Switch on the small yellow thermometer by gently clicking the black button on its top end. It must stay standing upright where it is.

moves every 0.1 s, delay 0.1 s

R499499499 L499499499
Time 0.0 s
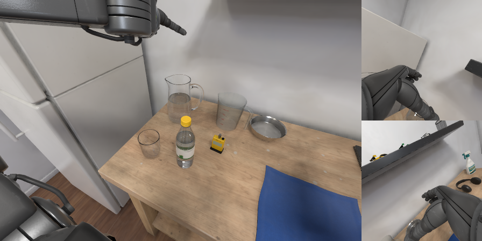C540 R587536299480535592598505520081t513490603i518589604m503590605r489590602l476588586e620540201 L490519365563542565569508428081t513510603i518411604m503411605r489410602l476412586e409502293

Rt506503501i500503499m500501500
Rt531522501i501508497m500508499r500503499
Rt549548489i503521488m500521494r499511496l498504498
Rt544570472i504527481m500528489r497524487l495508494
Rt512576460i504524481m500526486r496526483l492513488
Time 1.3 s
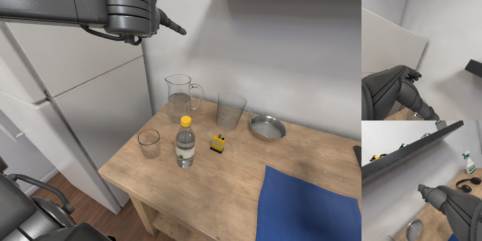C540 R587536299480535592598505520000t540565574i514564608m504552593r488560597l473564588e620540201 L490519365563542565569508428081t513510603i518411604m503411605r489410602l476412586e409502293

Ri500490498m501494484r502487470l507482468
Ri500497499m500498494
Rt496496499i500499500m500499495r500500495l501501494
R496500505497495497500t497498499i500496499
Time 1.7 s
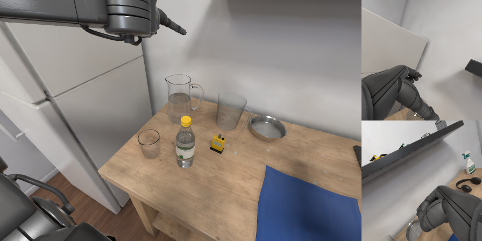C540 R587536299480535592598505520000t520539569i514545606m505537567r492533559l481532552e620540201 L490519365563542565569508428081t513510603i518411604m503411605r489410602l476412586e409502293

R489499516493487493500
R480502530489478488500t499499499i501496499m500500499
R471505541487470484500
R465512548487466482500
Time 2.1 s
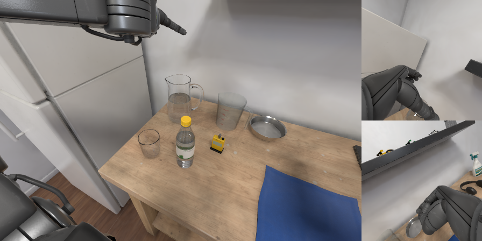C540 R583537305470544585594499534000t518537568i514541605m505536563r492534556l481533550e620538206 L490519365563542565569508428081t513510603i518411604m503411605r489410602l476412586e409502293

R461518550489464481500
R460524548493464481500e495495543
R460529545496465481500
R461535542499465480500
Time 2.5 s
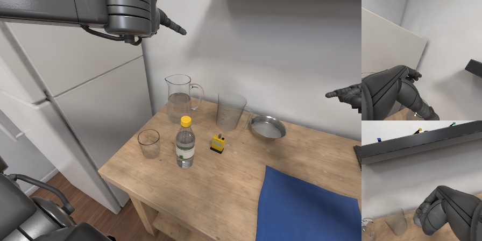C540 R571543320452561563573488567000t518537568i515541605m505536563r492534556l482533550e619536219 L490519365563542565569508428081t513510603i518411604m503411605r489410602l476412586e409501293

R462539540502466480500
R463544537504467479500
R465547535507469479500
R467551531509470477500
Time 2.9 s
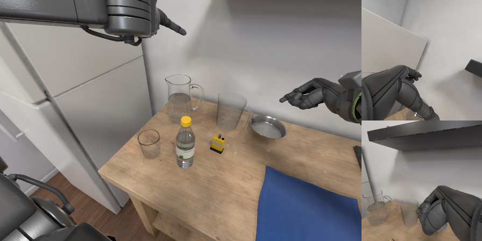C541 R565557334447572544539475589000t518537568i515541605m505536563r492534556l482533550e625539236 L496519366562542567570508430081t513510603i518411604m503411605r489410602l476412586e416502292

R468553528511471476500e486514539
R470556524513473474500e486516536
R473558520515475473500e486519533
R477557516517477471500e488524528
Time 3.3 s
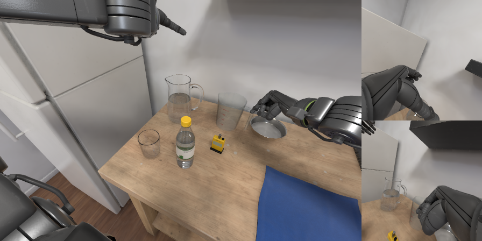C540 R550571340453580538508461592000t518537568i515540605m505536563r492534556l482533550e614542242 L490519365563542565569508428081t513510603i518411604m503411605r489410602l476412586e409502292

R481552511518478469500e488525525
R485542507517482471500
R490530503514487476500
R494519501509493484500
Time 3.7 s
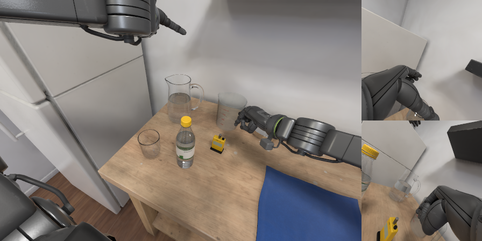C541 R544589346473585544468449580000t518537568i515540605m505536563r492534556l482533550e610551250 L490519365563542565569508428081t513510603i518411604m503411605r489410602l476412586e409502292

R497509499505496491500
hold
hold
R500500499
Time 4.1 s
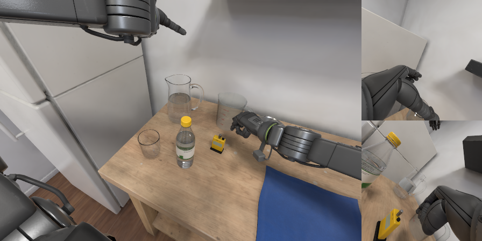C540 R543593346480585548459448575000t518537568i515540605m505536563r492534556l482533550e609552251 L490519364563542565569508428081t513510603i518411604m503411605r489410602l476412586e409502292

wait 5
R500499498
R500498497
hold
hold
hold
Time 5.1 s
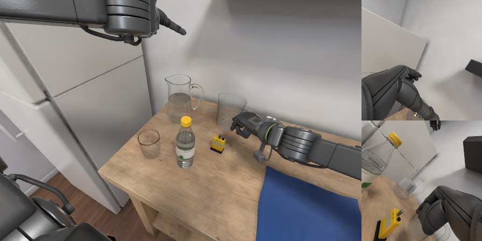C540 R543593346480585548459448575000t518537568i515540605m505536563r492534556l482533550e609552251 L490519365563542565569508428081t513510603i518411604m503411605r489410602l476412586e409502292

R500500499
R499501499e500508501
R498502500
R497504500
R496505501e498513503
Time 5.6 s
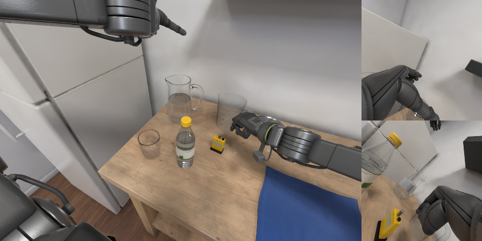C541 R549594348479585548457448574000t518537568i515540605m505536563r492534556l482533550e617555255 L496519365562542567570508429081t513510603i518411604m503411605r489410602l476412586e416502292

R496505501
R496505501
R496504501
R496505501
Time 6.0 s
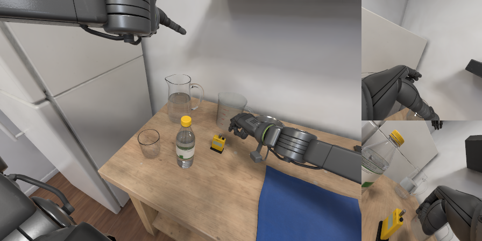C540 R542594347480585548459448575000t518537568i515540605m505536563r492534556l482533550e609557252 L490518365563542565569508428081t513510603i518411604m503411605r489410602l476412586e409502292

R496506501
R496506500
R496506500
R496506500
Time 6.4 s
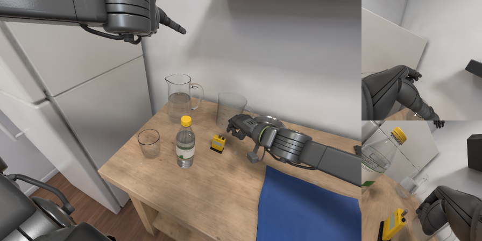C540 R541596347480585548459448575000t518537568i515540605m505536563r492534556l482533550e608559253 L490518365563542565569508428081t513510603i518411604m503411605r489410602l476412586e409502292

R496506500e497513502
R497506500e497514502
R498506500
R499507500
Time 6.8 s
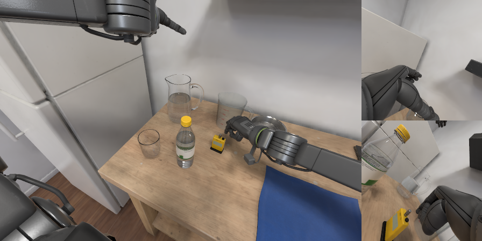C540 R539599348480585548459448575000t518537568i515540605m505536563r492534556l482533550e607563254 L490518365563542565569508428081t513510603i518411604m503411605r489410602l476412586e409502292

R499507500
R499507499
R499507499
R500507499
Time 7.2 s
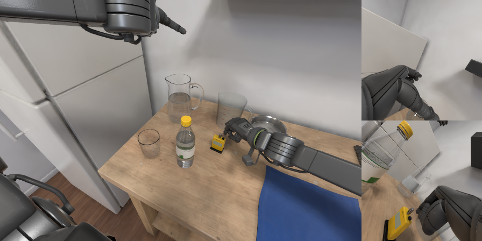C540 R539601348480585548459448575000t518537568i515540605m505536563r492534556l482533550e607565254 L490518365563542565569508428081t513510603i518411604m503411605r489410602l476412586e409502292

R500506499e498513499
R500506499
R500506498
R500505498
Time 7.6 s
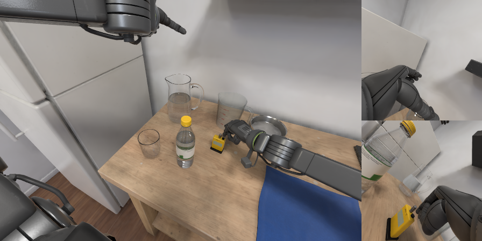C540 R539603348480585548459448575000t518537568i515540605m505536563r492534556l482533550e606569253 L490518365563542565569508428081t513510603i518411604m503411605r489410602l476412586e409501292

R500504498
R500503499
hold
R500502499
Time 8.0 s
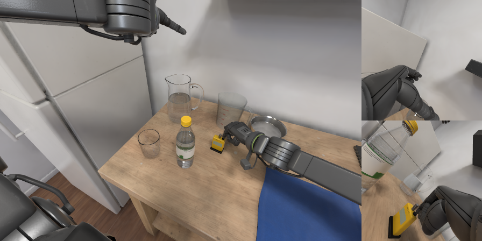C540 R539605348480585548459448575000t518537568i515540605m505536563r492534556l482533550e606570253 L490518365563542565569508428081t513510603i518411604m503411605r489410602l476412586e409502292

hold
hold
R500501499
hold
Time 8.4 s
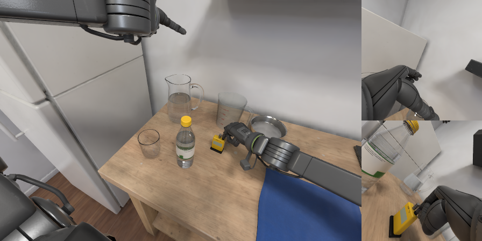C540 R539605348480585548459448575000t518537568i515541605m505536563r492534556l482533550e606570253 L490518365563542565569508428081t513510603i518411604m503411605r489410602l476412586e409502292

R500501499
R500501499
Ri499499500
R500501499
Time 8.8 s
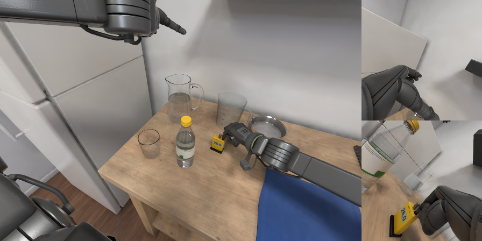C540 R539606348480585548459448575000t518537568i514540605m505536563r492534556l482533550e606571253 L490518365563542565569508428081t513510603i518411604m503411605r489410602l476412586e409502292

R500501499
hold
R500502499
Ri500498499
R500499499
hold
Ri500496499
Ri500497499
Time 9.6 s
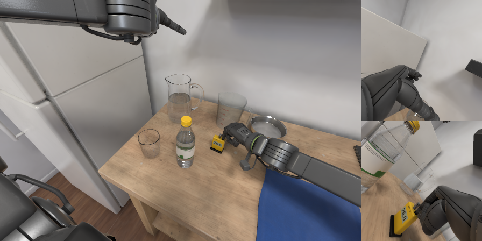C540 R539606348480585548459448575000t518537568i514541605m505536563r492534556l482533550e606571253 L490518365563542565569508428081t513510603i518411604m503411605r489410602l476412586e409502292

hold
hold
R501495498i500498499
R500489499i500497499
R500478499
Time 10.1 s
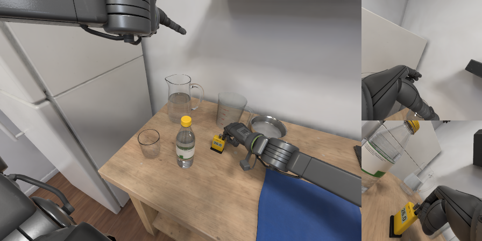C540 R539605348480585548459448575000t518537568i515539604m505536563r492534556l482533550e606570253 L490518365563542565569508428081t513510603i518411604m503411605r489410602l476412586e409502292

R501468498i500501500
R504457491i500502501
R509451483
R516449472
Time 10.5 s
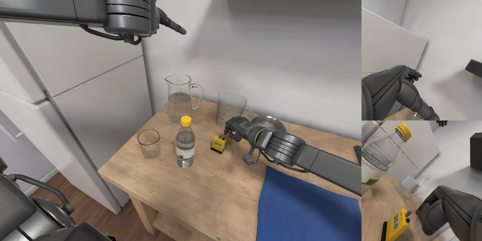C541 R540595347480585548459448575000t518537567i515539604m505536563r492534556l482533550e608561252 L490518365563542565569508428081t513510603i518411604m503411605r489410602l476412586e409502292

R520453464i500501500
R521462462
R518473466
R512484477
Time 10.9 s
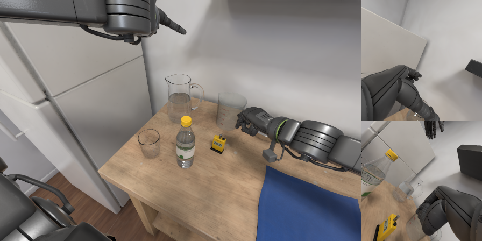C540 R545581337480585549459448575000t518537567i515539604m505536563r492534556l482533550e615552241 L490518364563542565569508428081t513510603i518411604m503411605r489410602l476412586e409502292

Ri499500500
R502497495
Ri500501500
Ri500502501
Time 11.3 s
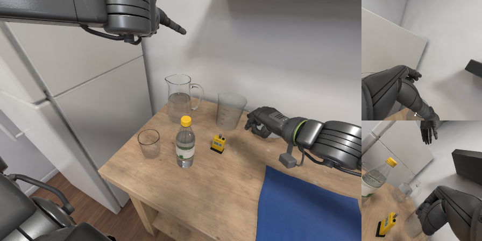C540 R548578333480585549459448575000t518537567i515538604m505536563r492534556l482533550e616550239 L490518365563542565569508428081t513510603i518411604m503411605r489410602l476412586e409502293

hold
Rt500500502i499504502
Rt499499514i499515504m500501510r500499504l500499501
Rt497485531i500531503m499510527r499500521l500498512
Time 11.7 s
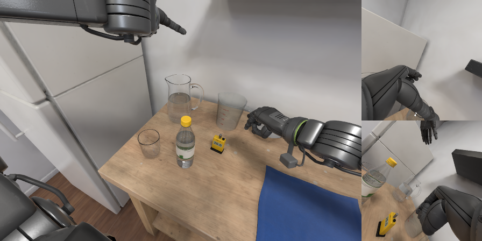C540 R548578333480585548459448575000t518537569i515541605m505536563r492534556l482533550e616550238 L490518365563542565569508428081t513510603i518411604m503411605r489410602l476412586e409502292

Rt496461535i501540501m498535540r498522542l499509532
Rt496457523i503536497m499546533r498546543l495536539
Rt498466507i503524496m499539516r499555526l495555524
Rt499483497i503513496m500522502l496547505
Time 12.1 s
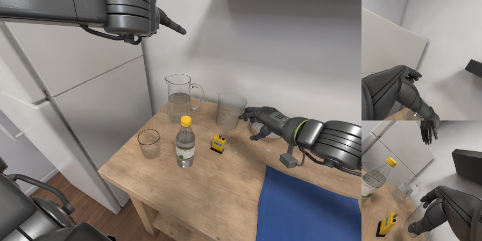C540 R548578333480585548459448575063t513501606i516581606m503572605r490561602l479550589e616550238 L490518365563542565569508428081t513510603i518411604m503411605r489410602l476412586e409502292

Rm500512499r500515498l499523496
Rt500497499i501502499r500506498l500509496
hold
Ri500503499
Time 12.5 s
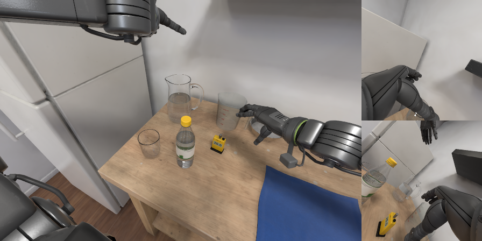C540 R548578333480585548459448575081t513490603i518586605m503589605r490589602l477587586e616550238 L490518365563542565569508428081t513510603i518411604m503411605r489410602l476412586e409502292

hold
hold
hold
hold
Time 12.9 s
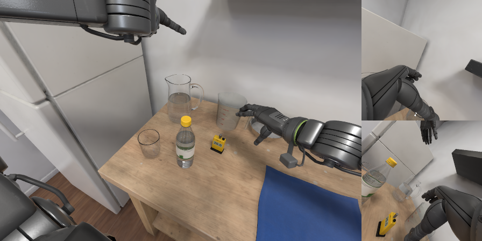C540 R548578333480585548459448575081t513490603i518588605m503589605r490590602l476587586e616550238 L490518365563542565569508428081t513510603i518411604m503411605r489410602l476412586e409502292

hold
hold
hold
hold
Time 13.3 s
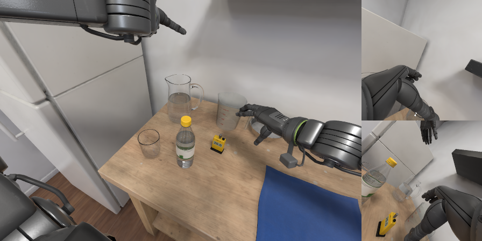C540 R548578333480585548459448575081t513490603i518588605m503589605r490590602l476587586e616550238 L490518365563542565569508428081t513510603i518411604m503411605r489410602l476412586e409502292

hold
hold
hold
hold
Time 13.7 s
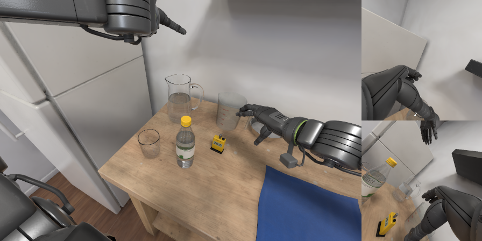C540 R548578333480585548459448575081t513490603i518588605m503589605r490590602l476587586e616550238 L490518365563542565569508428081t513510603i518411604m503411605r489410602l476412586e409502292

done
